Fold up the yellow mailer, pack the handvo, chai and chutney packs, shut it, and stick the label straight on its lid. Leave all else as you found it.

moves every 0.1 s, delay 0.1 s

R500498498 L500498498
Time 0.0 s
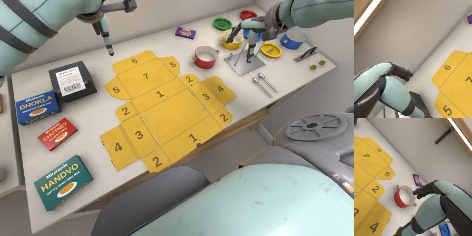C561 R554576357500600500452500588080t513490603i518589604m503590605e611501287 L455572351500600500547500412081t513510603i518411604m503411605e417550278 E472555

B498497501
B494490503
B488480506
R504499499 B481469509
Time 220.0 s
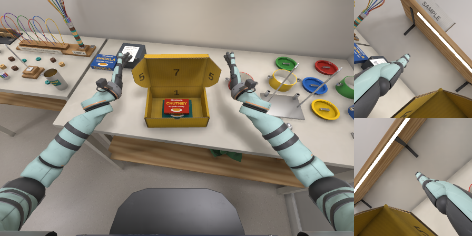C557 R534590366412492546546504589025t547587563i522621581m503629586e600606264 L466589365587492548548496412014t547413562i520388589m503384597e404606261 E500552

Li499506504m500507504
Li500506504m500507504
Li500506503m500507503
Li500506503m500507503
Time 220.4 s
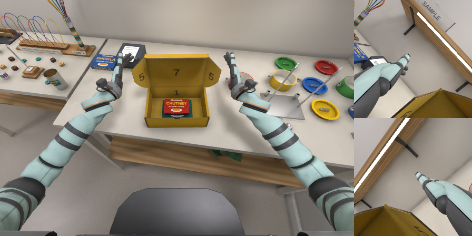C557 R534590366412492546546504589025t547587563i522621581m503629586e600606264 L466590365587492548548496412006t547413562i519396594m503392601e404606261 E500552

Ri499497504m500496505 Li500506503m500507503
Ri498495505m500495506 Lm500507503
Ri498496504m500495506 Li499504502m500507502
Ri499495505m500494505 Li499504502m500507502
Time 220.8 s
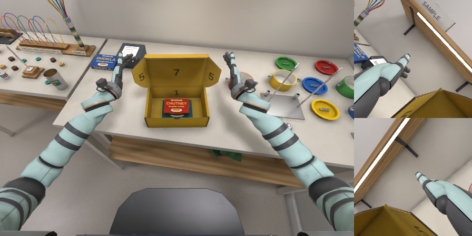C557 R534590366412492546546504589021t547587563i521617586m503625590e600606264 L466590365587492548548496412000t547413562i519402598m503401605e404606261 E500552

Ri499495505m500494505 Li499504502m500507502
Ri500495505m500494505 Li500504502m500507502
Ri500494504m500494505 Li500504502m500507501
Ri500494504m500494505 Li500505502m500507501
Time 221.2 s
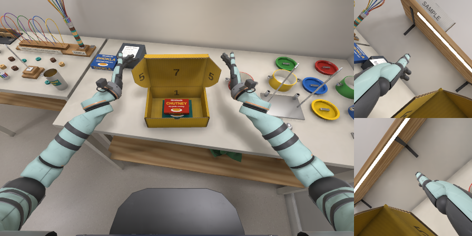C557 R534590366412492546546504589014t547587563i520610593m503618596e600606264 L466590365587492548548496412000t547413562i519407600m503410607e404606261 E500552

Ri499494504m500494504 Li500505502m500507501
Ri499494504m500493504 Li500505502m500507501
Ri499494503m500493504 Li500505502m500506500
Ri500494503m500493504 Li500505501
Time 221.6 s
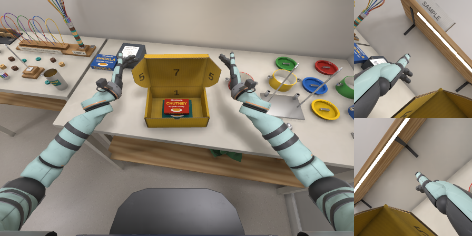C557 R534590366412492546546504589005t547587563i519600599m503610602e600606264 L466590365587492548548496412000t547413562i518413602m503418608e404606261 E500552

Ri500494503m500493503 Li500505501m500503500
R498498499i500493503m500493503 L502498499500499500500i500505501m500503499
R489498500500502499500i500493503m500493503 L512499498500496500500
R479498501500505500500m500493503 L522499497500493500500i499504501m500502499
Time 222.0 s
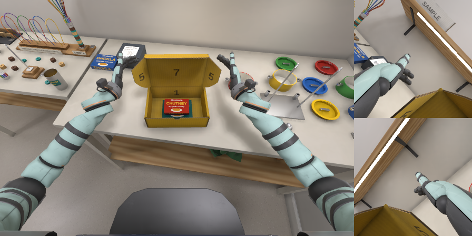C557 R533589366412492546546504589000t547587563i519592603m503601606e598607264 L467589365587492549549496413000t547413562i518419604m503423608e407608261 E500552

R474498501500508503500i500496501m500493502 L526497498500491497500i499504501m500502499
R474497501500510505500i500498500m500494502 L525497500501489494500i500504501m500503499
R477497500501511506500i500499500m500496501e445520492 L523497501501489493500i500504501
R479497499501510507500i499496501m500496501e446515490 L521497500501490494500m500502499
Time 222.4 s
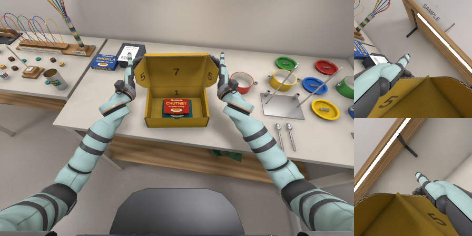C557 R523589367419488557557506582000t547587563i519587605m503593609e577616262 L478589366578487561561493421000t547413562i518424605m503426606e431618257 E500552

R483497498501508506500i499495501 L517497498501492494500m500502499e548506490
R487498496501507505500 L513497496501493495500e536503490
R493499488m500498500 L508498488i500502500e519503487
R497500480i500493501 L504500481501499499500i499506500e505504483
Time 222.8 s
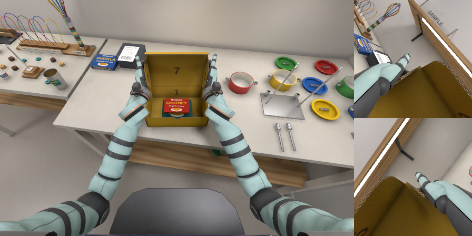C557 R517588365427481566565511575000t547587563i518586605m503590610e561620255 L484588365569481569569489428000t547413562i518422605m503428605e447620252 E500552

R498502477 L503502477e501504480
R498504476m500498500 L503504476e501504478
R498507478 L502507478500501500500i498504501
R498510480500498500500 L502510479500503500500
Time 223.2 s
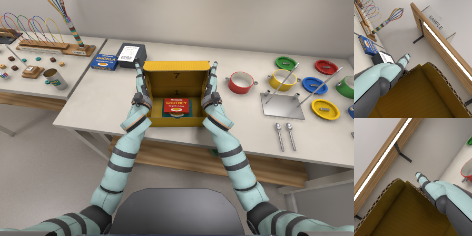C557 R517590356428481566566510575000t547587563i519582605m503588610e561622246 L484590356569481570569490429000t547413562i518425605m503427605e447622243 E500552

R498512481500496500500t501500500m499499500 L502512481500504500500
R499513482499495499500 L502514482499505502500i500501500m500501500
R499515483497493496500 L502515483497506504500i501501500m499502500
R499516485495492493500i500498500 L501516485494507506500m499504500
